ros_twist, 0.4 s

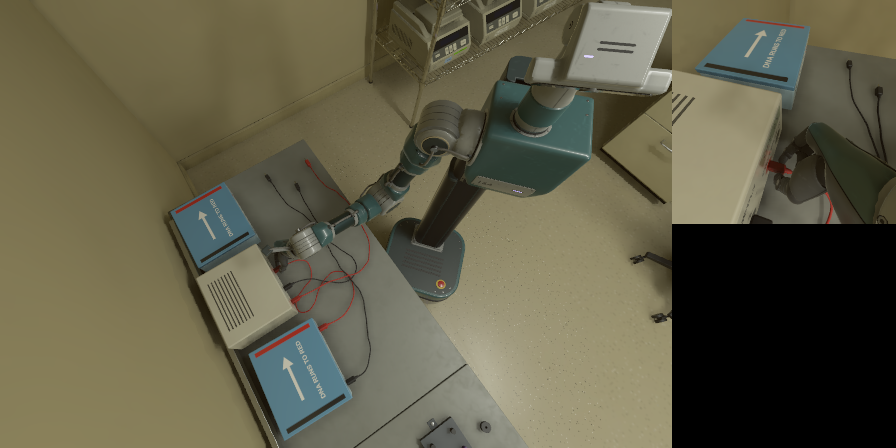R 399 -526 49, 55 -10 -83, -64 -69 -34, 6, tips 12 32 123, 16 61 125, 7 45 62, -10 43 56, -22 42 51. Base. Camera 584 -217 1077, -35 -16 -92, -31 95 -5

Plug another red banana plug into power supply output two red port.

twist: {linear: {x: -0.028, y: 0.023, z: 0.055}, angular: {x: 0.00, y: 0.00, z: 0.00}}
gripper: {position: 0.019}
thumb: {thumb_x: 0.003, thumb_y: -0.013, thumb_z: 0.002}
index: {index_x: -0.002, index_y: 0.018, index_z: 0.003}
middle: {middle_x: 0.000, middle_y: -0.003, middle_z: 0.016}
ring: {ring_x: 0.001, ring_y: -0.009, ring_z: 0.016}
little: {little_x: 0.001, little_y: -0.008, little_z: 0.016}
cmd_vel: {linear: {x: 0.000, y: 0.001}, angular: {z: 0.001}}
